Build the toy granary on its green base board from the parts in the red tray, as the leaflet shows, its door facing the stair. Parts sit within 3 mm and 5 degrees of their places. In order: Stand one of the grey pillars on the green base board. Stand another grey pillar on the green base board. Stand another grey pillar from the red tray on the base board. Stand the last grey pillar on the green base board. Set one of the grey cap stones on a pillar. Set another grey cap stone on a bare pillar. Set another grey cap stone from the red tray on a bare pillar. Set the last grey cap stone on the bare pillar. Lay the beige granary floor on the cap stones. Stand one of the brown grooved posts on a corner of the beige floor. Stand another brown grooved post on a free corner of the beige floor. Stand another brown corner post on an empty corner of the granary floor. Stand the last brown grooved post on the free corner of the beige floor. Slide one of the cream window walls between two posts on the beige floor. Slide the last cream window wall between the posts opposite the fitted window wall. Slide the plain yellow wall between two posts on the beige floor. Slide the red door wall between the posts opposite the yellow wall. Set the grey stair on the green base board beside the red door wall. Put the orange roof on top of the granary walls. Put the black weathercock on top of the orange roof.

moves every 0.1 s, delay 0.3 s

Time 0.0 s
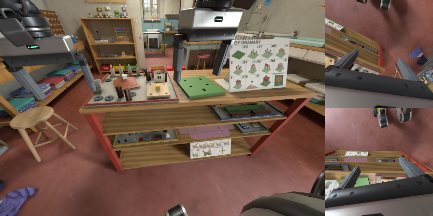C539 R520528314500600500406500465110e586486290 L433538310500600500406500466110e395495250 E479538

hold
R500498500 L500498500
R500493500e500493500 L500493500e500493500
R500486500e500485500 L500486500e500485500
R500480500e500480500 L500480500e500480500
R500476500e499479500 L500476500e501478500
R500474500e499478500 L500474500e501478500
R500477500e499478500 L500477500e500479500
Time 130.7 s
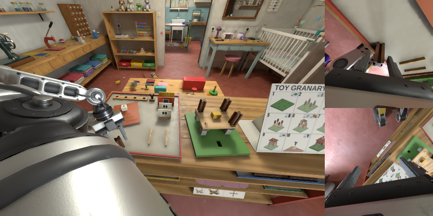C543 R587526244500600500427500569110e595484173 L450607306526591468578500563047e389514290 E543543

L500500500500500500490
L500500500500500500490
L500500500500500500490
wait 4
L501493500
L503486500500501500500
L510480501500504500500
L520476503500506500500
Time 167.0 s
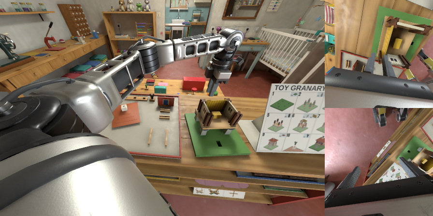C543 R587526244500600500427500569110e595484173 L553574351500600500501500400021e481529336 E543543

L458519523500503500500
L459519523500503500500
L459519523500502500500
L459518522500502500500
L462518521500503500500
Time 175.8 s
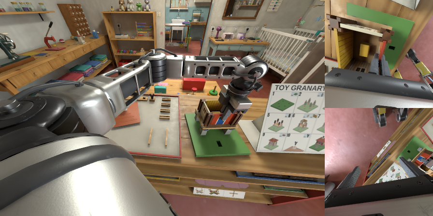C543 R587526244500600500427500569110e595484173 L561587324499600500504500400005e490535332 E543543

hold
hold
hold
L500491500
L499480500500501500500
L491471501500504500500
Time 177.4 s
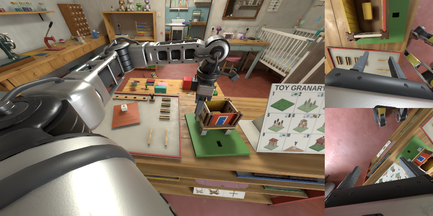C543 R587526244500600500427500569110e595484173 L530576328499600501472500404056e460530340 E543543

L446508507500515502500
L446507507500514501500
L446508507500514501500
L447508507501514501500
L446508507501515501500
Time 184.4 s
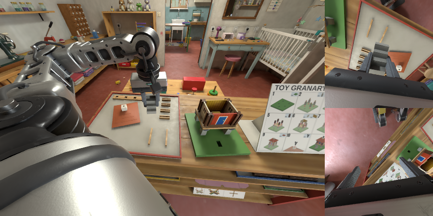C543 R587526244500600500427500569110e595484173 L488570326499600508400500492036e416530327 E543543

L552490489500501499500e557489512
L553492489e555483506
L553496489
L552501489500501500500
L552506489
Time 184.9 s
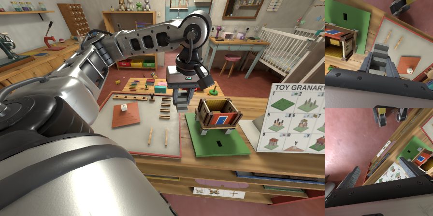C543 R587526244500600500427500569110e595484173 L513563321499600508400499493036e448525339 E543543

L550513490
L547521490501501499500
L542530492
L537538493500501499500
L529544495
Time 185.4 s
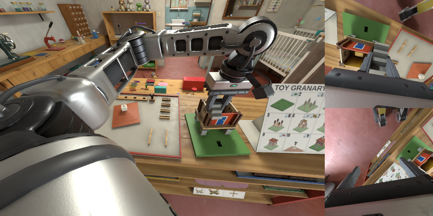C543 R587526244500600500427500569110e595484173 L544566314498600508400499494036e476523337 E543543

L521548496500501499500
L513548498
L507544499500501500500
L503535500
L501526500
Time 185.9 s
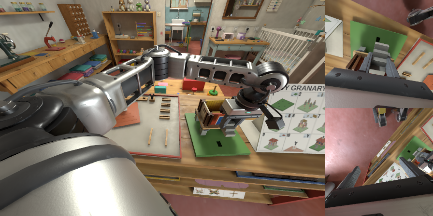C543 R587526244500600500427500569110e595484173 L560588311499600509400500495036e492532331 E543543

L500516500
L500510500
hold
L500501500
hold
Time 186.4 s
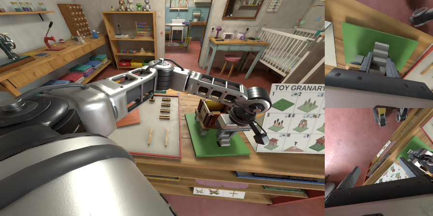C543 R587526244500600500427500569110e595484173 L562603310499600509400499496036e495540329 E543543

hold
L499507501
L499513501500501499500
L500513501
L500510500
L500508500
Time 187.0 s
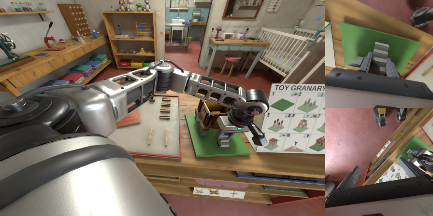C543 R587526244500600500427500569110e595484173 L562606311499600509400500496036e495541329 E543543

L500507500
L500505500
L500504500
hold
hold
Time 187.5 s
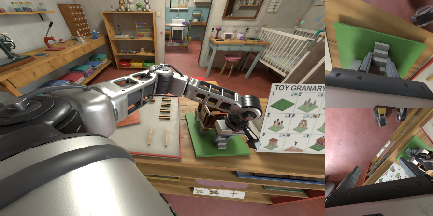C543 R587526244500600500427500569110e595484173 L562611311500600509400500496036e494544329 E543543

L500501500500500500514
hold
hold
hold
hold
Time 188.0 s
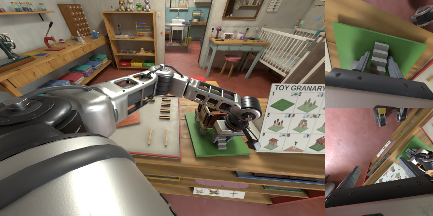C543 R587526244500600500427500569110e595484173 L562611311500600509400500497050e494545329 E543543

L500500500
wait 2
L500491500
L500480500
L500467500
L498458501500499500500
L492452503499498500500
L485451506499498501503
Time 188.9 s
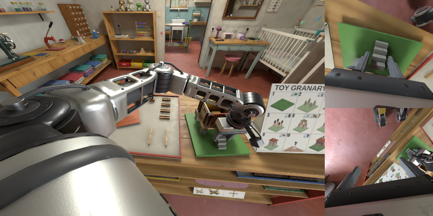C543 R587526244500600500427500569110e595484173 L562606311500600509400500497050e494543329 E543543

L475457510499498501500
L466465513499498500500
L458475517499497500500
L453483519498497501500
L451491519
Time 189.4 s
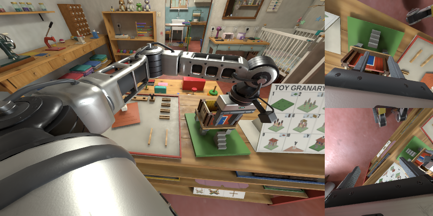C543 R587526244500600500427500569110e595484173 L553581314500600508400500493053e488531334 E543543

L450497520499498501500
L450502520499497500500
L451504520499498500500e444501498
L451507519499498501500e446501494
L451509519499498501500
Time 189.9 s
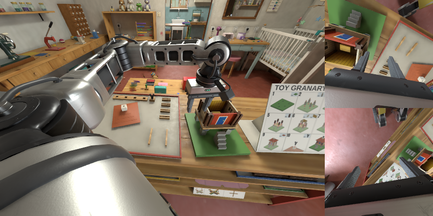C543 R587526244500600500427500569110e595484173 L528575325500600505401500489053e462529340 E543543

L451511520499498500500
L452511520499497500500
L451512519499497501500
L452512519499498501500
L452512520499498500500
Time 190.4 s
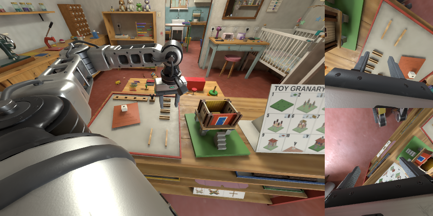C543 R587527244500600500427500569110e595485173 L501580335500600504401500485053e432531335 E543543

L452512520499497500500
L451512519499497500500
L451512519499498500500e473499474
L451512520499498500500e477500476
L452512519499498500500e482500479
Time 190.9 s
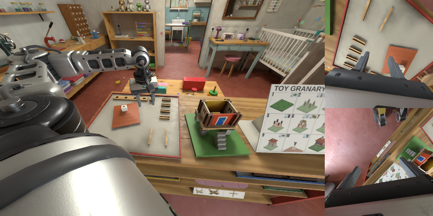C543 R587527244500600500427500569110e595485173 L475587346500600501402500480053e409531322 E543543

L456511518499498500500e486499482
L462511516500498500500
L471512512500498501500
L481513507
L491511504
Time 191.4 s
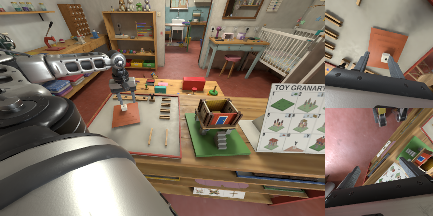C543 R587526244500600500427500569110e595484173 L450592356500600499403500476053e397529309 E543543

L497507501500500500500
L500504500
hold
hold
hold
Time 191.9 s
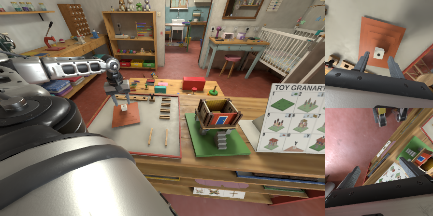C543 R587526244500600500427500569110e595484173 L443597359500600499403499475053e396529307 E543543

L500505500501500500500
L500512500
L499516500501500499500
L500516500
L500512500500500500500
L500508500
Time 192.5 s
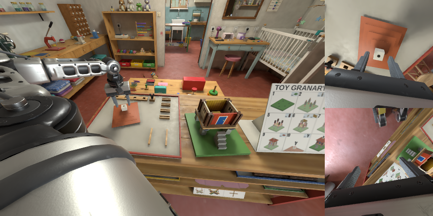C543 R587526244500600500427500569110e595484173 L443600359500600500403499475053e396529307 E543543

L500504500
hold
hold
L500500500500500500460
L500500500500500500460
